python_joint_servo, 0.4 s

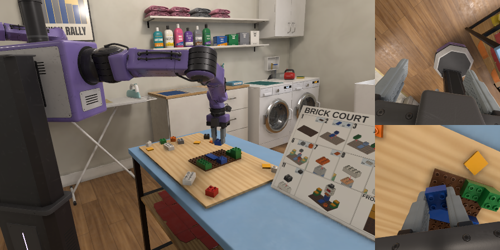R joints 105 93 50 96 65 76 -2, 390 -542 75, 1 0 -100, -26 -97 0, 31. L joints 153 49 37 102 -23 -102 65, 479 292 387, 0 0 -100, 0 -100 0, 94. Torso joints 816. Camera -641 -679 444, 93 25 -27, 24 -97 -6
right.servo_j([1.834, 1.616, 0.871, 1.678, 1.129, 1.333, -0.028])
right.gripper.move(0.031)
left.servo_j([2.662, 0.859, 0.639, 1.784, -0.403, -1.782, 1.129])
left.gripper.move(0.094)
torso.move(0.816)

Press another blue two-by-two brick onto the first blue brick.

right.servo_j([1.774, 2.005, 0.968, 1.881, 0.943, 1.422, 0.286])
right.gripper.move(0.000)
left.servo_j([2.662, 0.856, 0.640, 1.781, -0.401, -1.783, 1.129])
torso.move(0.815)
